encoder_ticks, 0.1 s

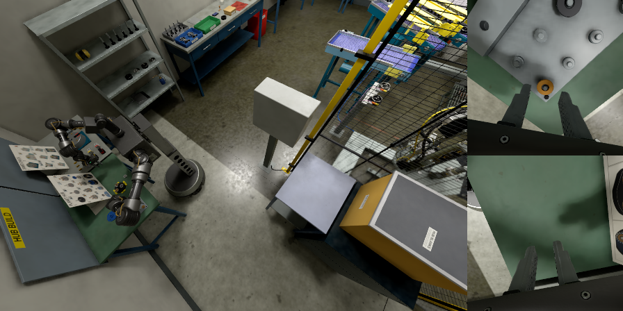R joints 111 39 -118 125 -69 4 79, 436 -270 976, 0 0 -100, 100 6 0, 24. L joints 100 51 -119 133 -70 -10 113, 376 323 908, 0 0 -100, -83 -56 0, 40. Torso joints 762. Base. Camera -130 1108 2245, -25 -35 -90, -69 71 -9
3307,2496,702,3475,1264,2099,2951,24,3182,2630,699,3561,1252,1938,3331,40,762,0,0,2048

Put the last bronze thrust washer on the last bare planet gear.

3307,2496,702,3474,1264,2099,2951,24,3168,2628,697,3552,1258,1927,3323,40,762,0,0,2048
